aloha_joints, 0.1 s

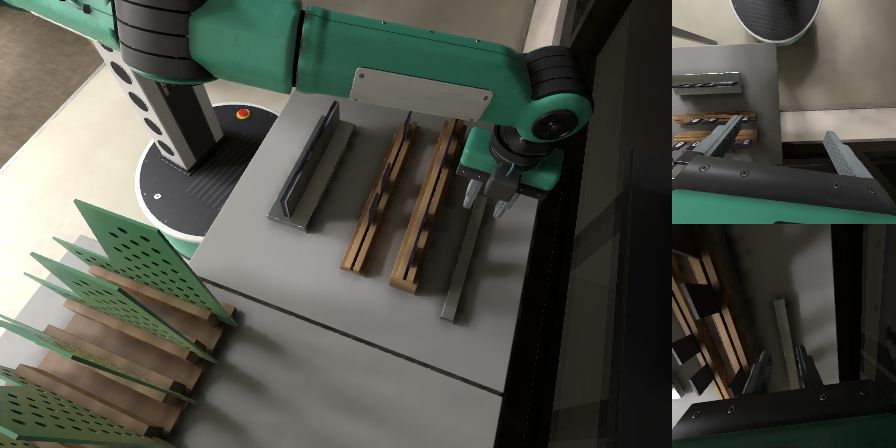R joints 97 4 -117 38 -64 80 -72, 797 -90 84, -2 1 -100, 98 20 -2, 33. L joints 97 35 -64 111 -73 115 -99, 482 139 318, 0 0 -100, 0 100 0, 110. Torso joints 505. Camera 808 -466 593, -30 39 -87, 83 56 -3
[1.697, 0.606, -1.125, 1.929, -1.273, 2.011, -1.729, 1.00, 1.691, 0.066, -2.048, 0.657, -1.108, 1.397, -1.255, 0.30, 0.505]

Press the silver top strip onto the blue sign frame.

[1.696, 0.607, -1.124, 1.930, -1.272, 2.010, -1.728, 1.00, 1.636, 0.042, -2.054, 0.601, -1.128, 1.362, -1.277, 0.30, 0.505]
